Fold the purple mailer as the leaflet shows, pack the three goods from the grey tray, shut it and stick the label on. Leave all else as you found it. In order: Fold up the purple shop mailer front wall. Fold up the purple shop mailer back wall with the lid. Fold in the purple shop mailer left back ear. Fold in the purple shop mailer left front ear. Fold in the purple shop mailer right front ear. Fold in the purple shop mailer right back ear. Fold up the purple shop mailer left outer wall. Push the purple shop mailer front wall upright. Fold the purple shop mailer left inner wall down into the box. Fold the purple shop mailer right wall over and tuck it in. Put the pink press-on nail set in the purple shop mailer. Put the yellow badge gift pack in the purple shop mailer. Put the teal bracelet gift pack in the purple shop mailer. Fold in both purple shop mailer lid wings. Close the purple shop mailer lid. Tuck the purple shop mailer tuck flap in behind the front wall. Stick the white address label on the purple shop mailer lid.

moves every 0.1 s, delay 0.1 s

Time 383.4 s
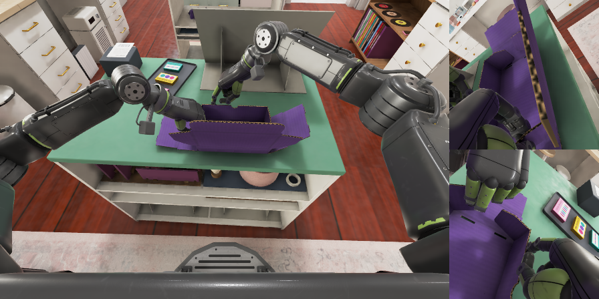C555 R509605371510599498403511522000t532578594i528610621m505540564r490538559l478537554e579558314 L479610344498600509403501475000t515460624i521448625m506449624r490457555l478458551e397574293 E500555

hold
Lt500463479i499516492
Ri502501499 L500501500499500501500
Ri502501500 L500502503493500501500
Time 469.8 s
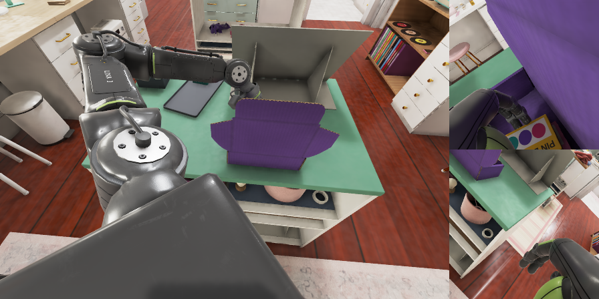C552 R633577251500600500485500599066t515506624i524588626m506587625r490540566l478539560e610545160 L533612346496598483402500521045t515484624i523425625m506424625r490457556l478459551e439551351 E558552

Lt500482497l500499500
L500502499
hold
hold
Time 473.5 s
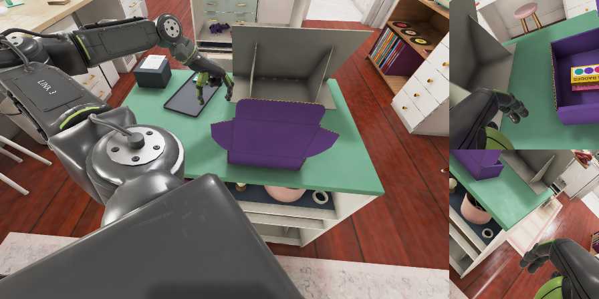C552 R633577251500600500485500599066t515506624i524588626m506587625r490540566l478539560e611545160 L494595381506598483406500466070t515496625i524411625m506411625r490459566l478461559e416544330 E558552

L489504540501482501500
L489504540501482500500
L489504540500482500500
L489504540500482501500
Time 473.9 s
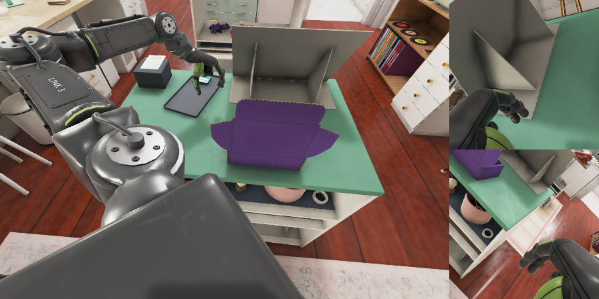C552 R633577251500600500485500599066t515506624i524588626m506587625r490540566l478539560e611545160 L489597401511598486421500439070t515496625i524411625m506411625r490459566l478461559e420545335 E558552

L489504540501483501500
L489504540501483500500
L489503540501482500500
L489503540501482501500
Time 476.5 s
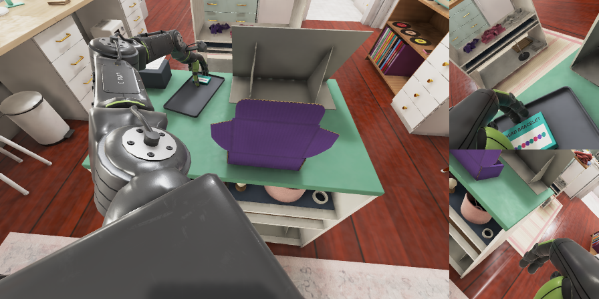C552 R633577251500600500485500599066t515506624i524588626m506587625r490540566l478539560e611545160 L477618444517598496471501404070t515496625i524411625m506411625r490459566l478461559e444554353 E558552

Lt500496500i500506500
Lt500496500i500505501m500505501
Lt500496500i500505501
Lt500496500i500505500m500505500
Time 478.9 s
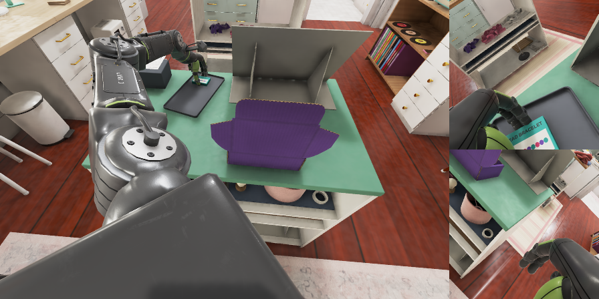C552 R633577251500600500485500599066t515506624i524588626m506587625r490540566l478539560e611545160 L477618444517599496471501404045t515486624i523426625m506426625r490460560l479460554e444554353 E558552

hold
hold
Lr500499498l500499499
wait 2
L501490498499501500500
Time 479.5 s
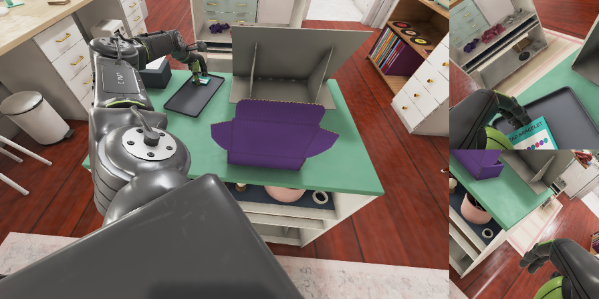C552 R633577251500600500485500599066t515506624i524588626m506587625r490540566l478539560e611545160 L477618444517599496471501404045t515486624i523426625m507426625r490458556l478458551e444554353 E558552

L501478495499502500500
L503473488500505500500
L506475478500510500500
L509478469500514500500
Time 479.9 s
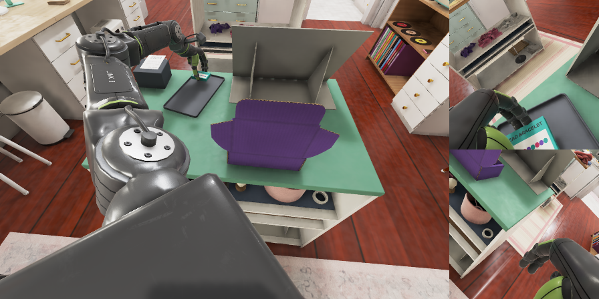C552 R633577251500600500485500599066t515506624i524588626m506587625r490540566l478539560e611545160 L478608439516599494463500407045t515486624i523426625m507426625r490458556l478458551e438550350 E558552

L511480464500517499500e476492486
L512480462500519499500
L512481462499519500500
L512482461499519500500
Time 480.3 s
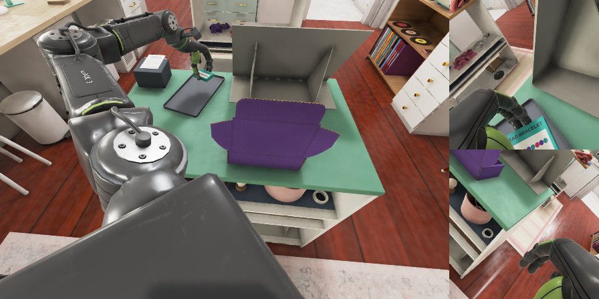C552 R633577251500600500485500599066t515506624i524588626m506587625r490540566l478539560e611545160 L483599423513599490440500420045t515486624i523426625m507426625r490458556l478458551e429546343 E558552

L512484460499519500500
L512489459499518499500
L512494458499518499500
L512498457500519500500
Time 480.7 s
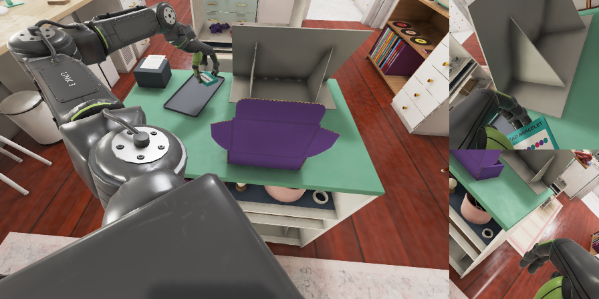C552 R633577251500600500485500599066t515506624i524588626m506587625r490540566l478539560e611545160 L488594408511599487423500436045t515486624i523426625m507426625r490458556l478458551e424545339 E558552

L513499456500519500500
L513500456499519499500
L513500456499519499500
L512501456499518500500
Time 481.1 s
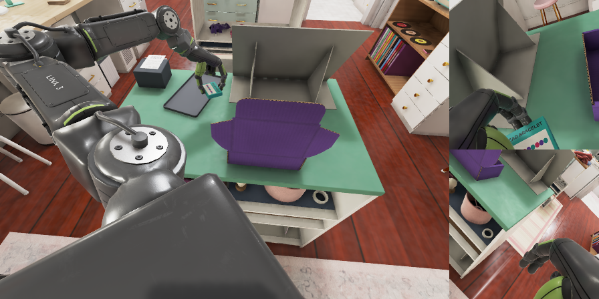C552 R633577251500600500485500599066t515506624i524588626m506587625r490540566l478539560e611545160 L493594389507599485408500461045t515486624i523426625m507426625r490458556l478458551e419543334 E558552

L512501456499518500500e495502494
L513500457499518500500e496505496
L513500457499518500500
L513500457500519500500
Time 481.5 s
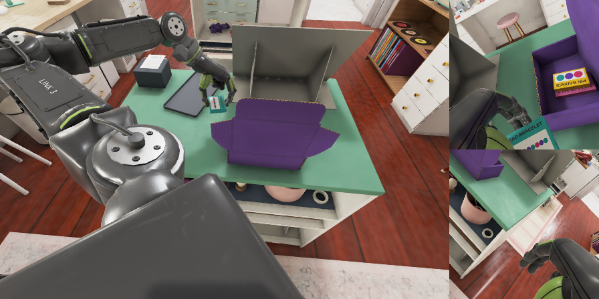C552 R633577251500600500485500599066t515506624i524588626m506587625r490540566l478539560e611545160 L498593371502599483401500487045t515486624i523426625m507426625r490458556l478458551e417544331 E558552

L514501458500518500500
L520500463499515500500
L529501470499512500500
L539503480499508500500
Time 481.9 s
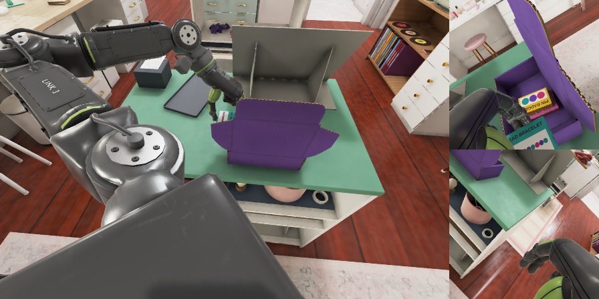C552 R633577251500600500485500599066t515506624i524588626m506587625r490540566l478539560e611545160 L506594354498599483401500512045t515486624i523426625m507426625r490458556l478458551e417545332 E558552

L546504486499505500500
L549504489500504499500
L547503490500503499500
L529502494500502500500
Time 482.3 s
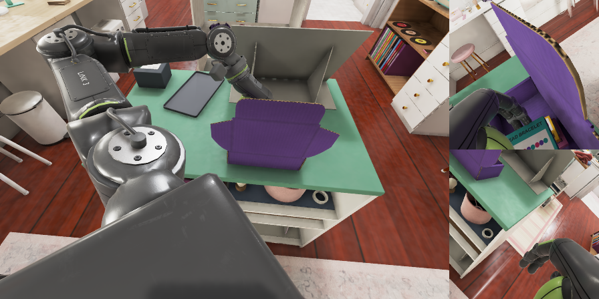C552 R633577251500600500485500599066t515506624i524588626m506587625r490540566l478539560e610545160 L525595348496598483402500520045t515486624i523426625m507426625r490458556l478458551e430548344 E558552

L509501498
L500500499
hold
L500503499501500499500
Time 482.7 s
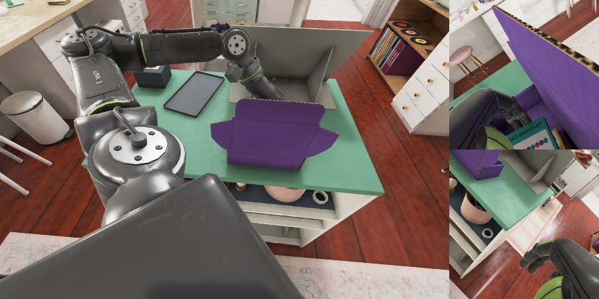C552 R633577251500600500485500599066t515506624i524588626m506587625r490540566l478539560e610545160 L530595347496598483402500521045t515486624i523426625m507426625r490458556l478458551e437549349 E558552

L502513499
L505522498
L505524498
L504521499
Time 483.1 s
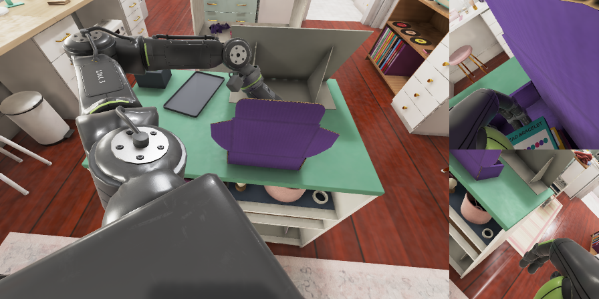C552 R633577251500600500485500599066t515506624i524588626m506587625r490540566l478539560e610545160 L532601346496599483402500521045t515486624i523426625m507426625r490458556l478458551e437550349 E558552

L502516499
L500511499
L500509499
L500509499
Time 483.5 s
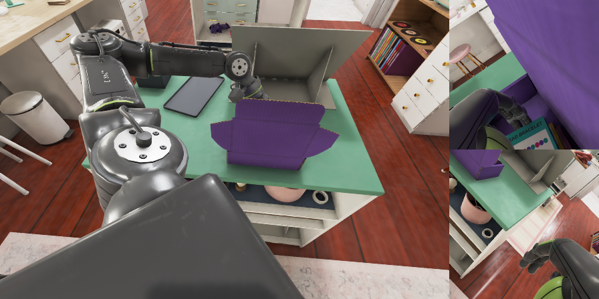C552 R633577251500600500485500599066t515506624i524588626m506587625r490540566l478539560e610545160 L533607346496599483402500521045t515486624i523426625m507426625r490458556l478458551e439551350 E558552

L500510499
L499509500
L499505500
hold
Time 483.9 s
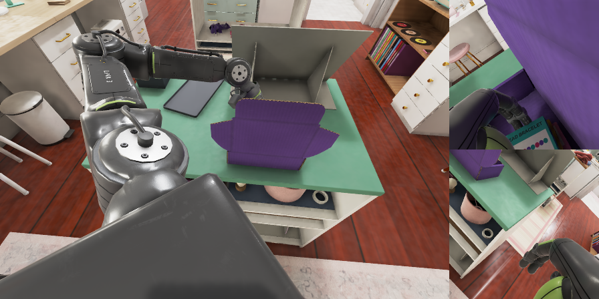C552 R633577251500600500485500599066t515506624i524588626m506587625r490540566l478539560e610545160 L533611346496599483402500522045t515486624i523426625m507426625r490458556l478458551e439551351 E558552

hold
L500501499t500491499i500504499m500505498
Lt500499500i500501500m500501500
Lt500502500i500498500m500498500
Lt500504500i500496500m500496500
Lt500507500i500489500m500489500r500501502l500501501
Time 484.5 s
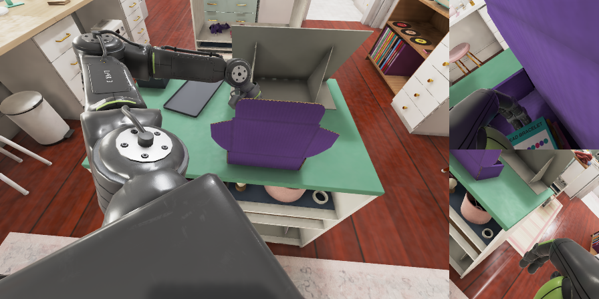C552 R633577251500600500485500599066t515506624i524588626m506587625r490540566l478539560e610545160 L533611346496599483402500521049t514488624i523425625m507424625r490458556l478458551e439551351 E558552

Li500490500m500490500r500503503l500502504
Lt500502500r500501506l500501503
Lt501499500i500498500m500498500r500501504l501502503
Lr500501503l501501504
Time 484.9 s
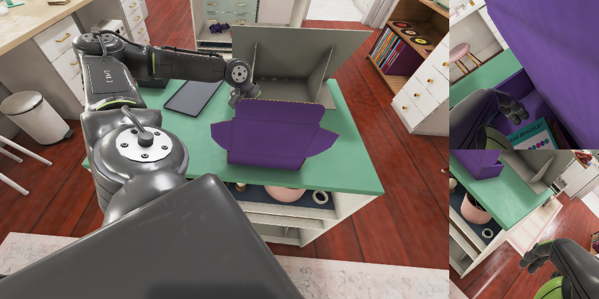C552 R633577251500600500485500599066t515506624i524588626m506587625r490540566l478539560e610545160 L533611346496599483402500521064t515493624i523415625m507414625r490460561l478460555e439551351 E558552

Lr500500502l501501504
L500495499t500499500r500500502
L500486500r500500502
L499479500r500500502l500500501
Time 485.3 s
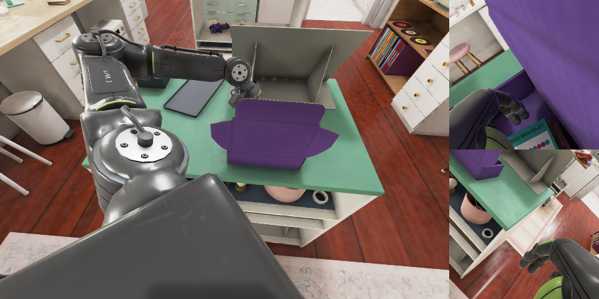C552 R633577251500600500485500599066t515506624i524588626m506587625r490540566l478539560e610545160 L533609346497599483402500521063t515492624i524415625m507414625r490460564l479461559e439551351 E558552

L498475501
L494471503
L488466506499499500500r500499501
L479467509500497500500
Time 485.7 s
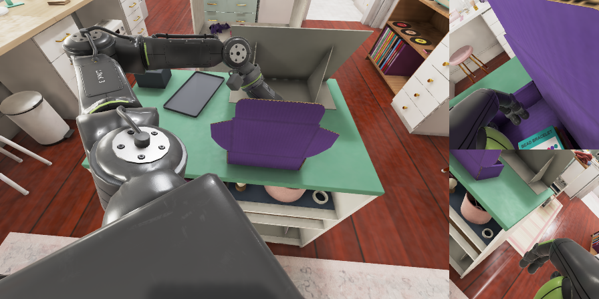C552 R633577251500600500485500599066t515506624i524588626m506587625r490540566l478539560e610545160 L531597348497599483402500521063t515492624i524415625m507414625r490460565l479461559e437550349 E558552

L469474511500494501500e475495483
L462480512500492501500e470496477
L459483512500492500500
L468488509500494500500
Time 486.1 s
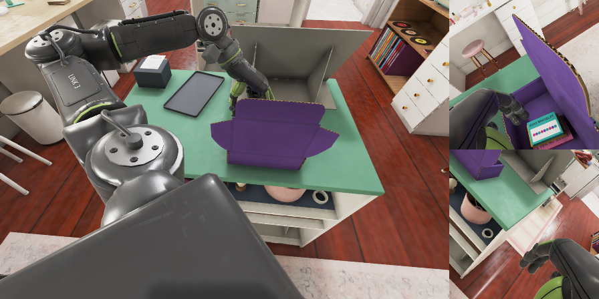C552 R633577251500600500485500599066t515506624i524588626m506587625r490540566l478539560e611545160 L515585353499599483401500510063t515492624i524415625m507414625r490460566l479461559e423547339 E558552

L485495504
hold
hold
L501501500
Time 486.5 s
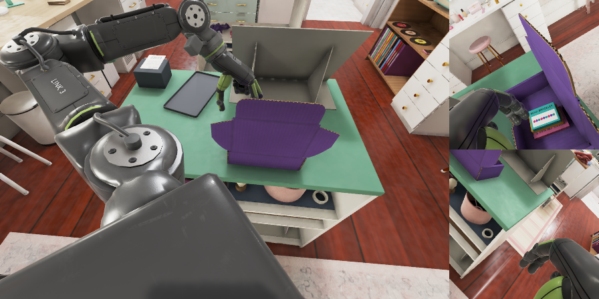C552 R633577251500600500485500599066t515506624i524588626m506587625r490540566l478539560e611545160 L511583354499599483400500508063t515492624i524415625m507414625r490460566l479461559e421546336 E558552

hold
hold
B500499505
B501498514
B501496525
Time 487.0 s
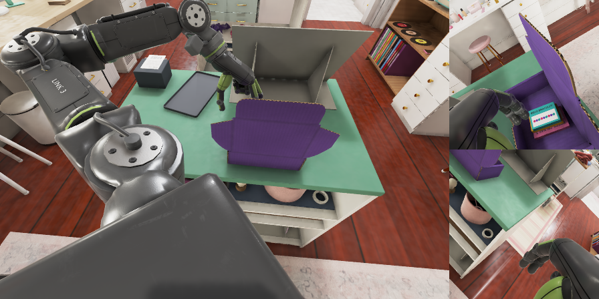C552 R633577251500600500485500599066t515506624i524588626m506587625r490540566l478539560e611545160 L511583354499599483400500508063t515492624i524415625m507414625r490460566l479461559e421546336 E558552

B502495534
B502493543
B503492551
B503491559
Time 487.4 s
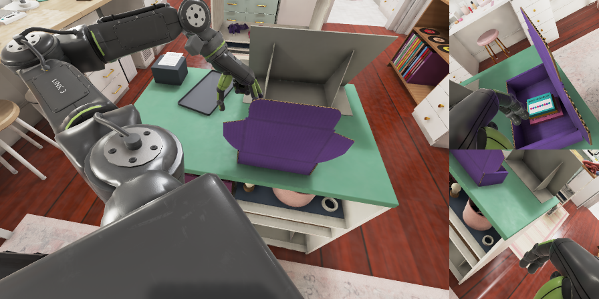C552 R633577251500600500485500599066t515506624i524588626m506587625r490540566l478539560e611545160 L511584354499599483400500508063t515492624i524415625m507414625r490460566l479461559e421546336 E558552

B504490566
B504489571
B504488575
B504488578
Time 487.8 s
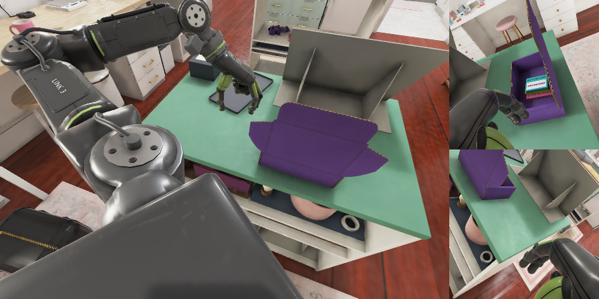C552 R633577251500600500485500599066t515506624i524588626m506587625r490540566l478539560e611545160 L511583355499599483400500508063t515492624i524415625m507414625r490460566l479461559e421546336 E558552

B505488580
B505488580
B504488579
B504488577
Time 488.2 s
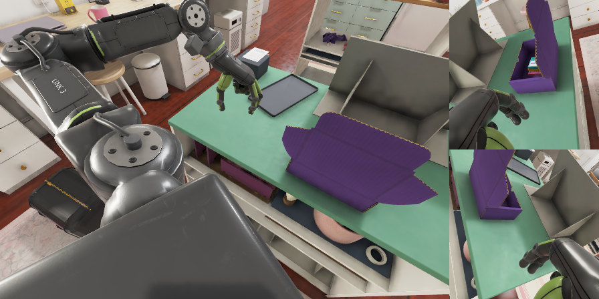C552 R633577251500600500485500599066t515506624i524588626m506587625r490540566l478539560e611545160 L511583355499599483400500508063t515492624i524415625m507414625r490460566l479461559e421546336 E558552

B504488573
B504489569
B503491563
B503492556
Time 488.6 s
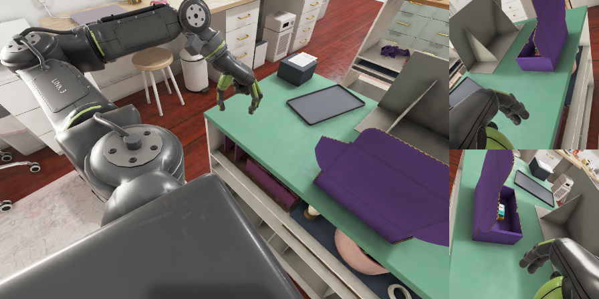C552 R633577251500600500485500599066t515506624i524588626m506587625r490540566l478539560e611545160 L511583355499599483400500508063t515492624i524415625m507414625r490460566l479461559e421546336 E558552

B503493547
B502494538
B501495529
B501496520
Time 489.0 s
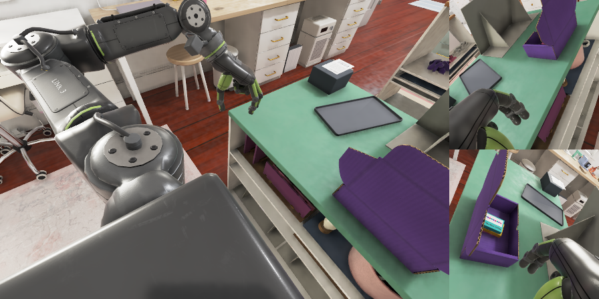C552 R633577251500600500485500599066t515506624i524588626m506587625r490540566l478539560e610545160 L511583355499599483400500508063t515492624i524415625m507414625r490460566l479461559e421546336 E558552

B501498510
hold
hold
hold
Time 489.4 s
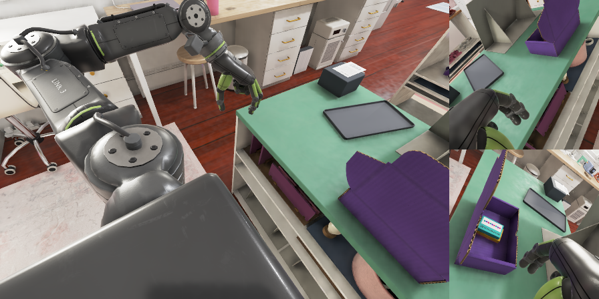C552 R633577251500600500485500599066t515506624i524588626m506587625r490540566l478539560e610545160 L511583355499599483400500508063t515492624i524415625m507414625r490460566l479461559e421546336 E558552

hold
hold
E489500
E465502
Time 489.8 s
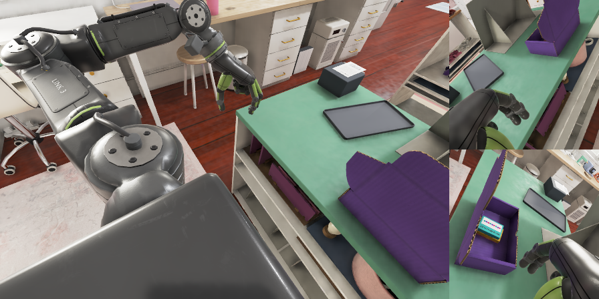C552 R633577252500600500485500599066t515506624i524588626m506587625r490540566l478539560e611545161 L510583355499599483400500507063t515492624i524415625m507414625r490460566l479461559e420546336 E558552

E431503
E398505
E374506
E362507
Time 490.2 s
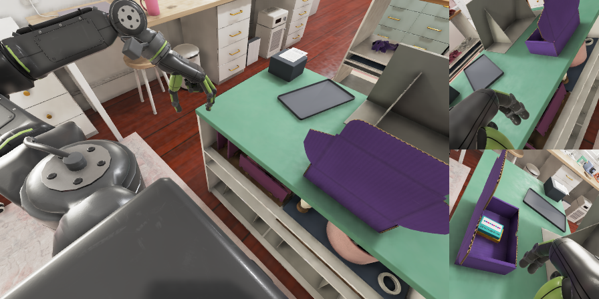C553 R622577290500600500456500590066t515506624i524588626m506587625r490540566l478539560e628544196 L474583351504599484403500477063t515492624i524415625m507414625r490460566l479461559e394546307 E540553

E364507
E380507
E409505
E445503
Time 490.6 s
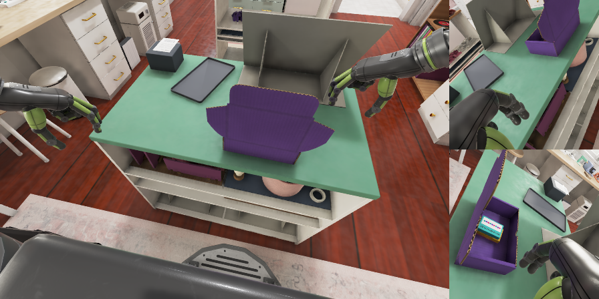C555 R572577345500600500415500552066t515506624i524588626m506587625r490540566l478539560e628544269 L415583317512599488430500428063t515492624i524415625m507414625r490460566l479461559e371545237 E508555

hold
hold
hold
hold
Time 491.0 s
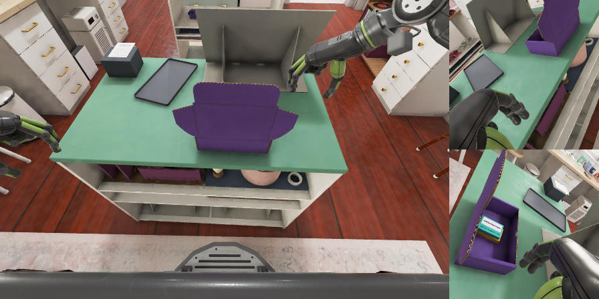C555 R557576353500600500408500540066t515506624i524588626m506587625r490540566l478539560e622544286 L404583305514599490441500420063t515492624i524415625m507414625r490460566l479461559e372545219 E500555

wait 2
R497497496500506500500t500506500i500496500m500494500 L519494510501498502500t500494500i500506500m500506500
R494493491500513500500t500512500i500490500m500488500 L538486521503495504500t500495500i500502500m500502500
R493491490500515501500i500490500 L545483525503494506500t501481498i500509499m499509498r500500498l500499498
R493492490500515501500t500504500i500496500m500495500 L545484525503494506500t500496500i500505500m500505500r499500500l500500501
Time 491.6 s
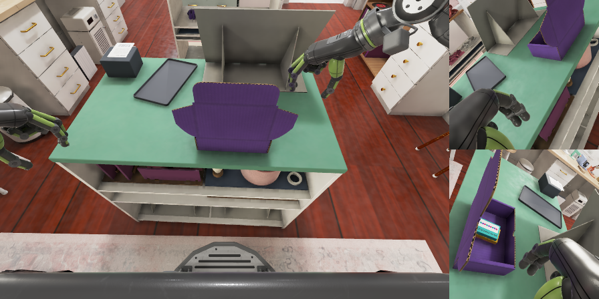C555 R555575352500600500413500549056t515511624i524583626m506582626r490540566l478539560e623543284 L412580309511599492443500418055t515488624i523418625m507418625r490460566l479461559e371546224 E500555

R492492490500515500500t500503500i500496500m500498500 L545484525504494505500t500497500i500505500l500500501
R492492490500515500500t501506499i500495499m500495499r500500499l500500499 L545484524504494504500t500497500i500502500m500501500r500500501l500500501
R492492489500515500500t500502500i500497500m500499500r499500500 L545486523503495504500t501480496i499509499m500508498r500500498l500500498
R491494488500516500500t500508499i500495499m500496499r500500499 L546488522503495504500t500494499i500503500m500504499r500500499l501500499
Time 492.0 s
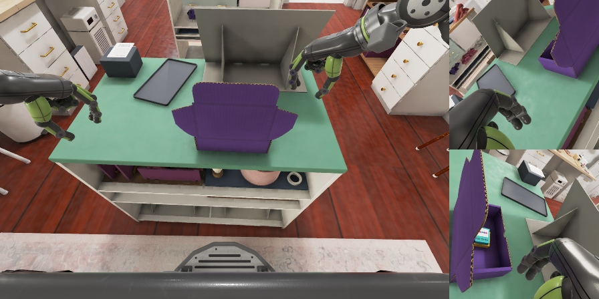C555 R552570347500600500426500567042t515519624i524576626m506575625r490540566l478539560e624540282 L431572320503600498451500413042t515481624i523424625m506423625r490460566l478461560e370548247 E500555

R489496486500517500500t500498500i500501500m500502500r500500501l501500500e499494500 L549492518502496502500t499507501i500499501m500500501r500500501l501500500e520497562
R487498483501517500500e499489499 L551496515501496501500i501496501
R487499482501517500500e497487501 L550497514501497500500r500500501l500500501
R487499482501517500500e494486504 L550498514501497500500
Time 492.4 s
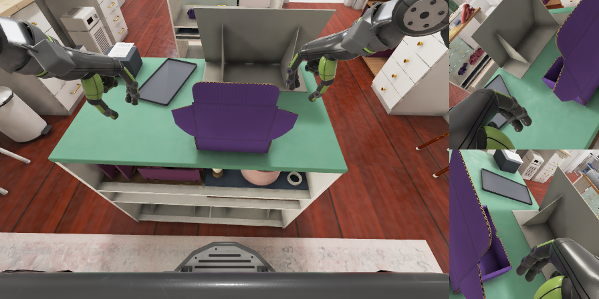C555 R547568341500600501445499583039t515520624i524574625m506574625r490540566l479539559e624537281 L451568329500600500457500410038t515479624i523426626m506425625r490460566l479461559e378548274 E500555

R486499482500518500500 L551499514501497500500
R487499484500517500500 L547499512502497500500
R492500490501510500500 L529499507
L510500501
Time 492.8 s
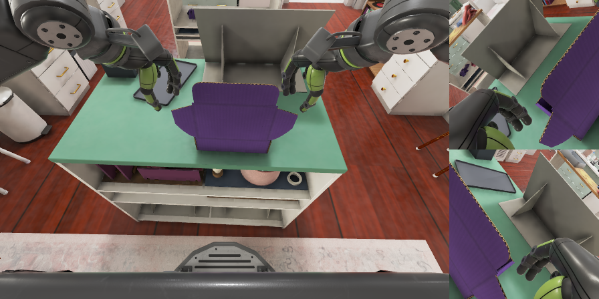C555 R541567334500600501468499595041t515519624i524575625m506575625r490540566l479539559e621532283 L473567335500600501461501408042t515481624i524425626m506425625r490460566l479461560e393546295 E500555

R499500498
hold
hold
R500501499
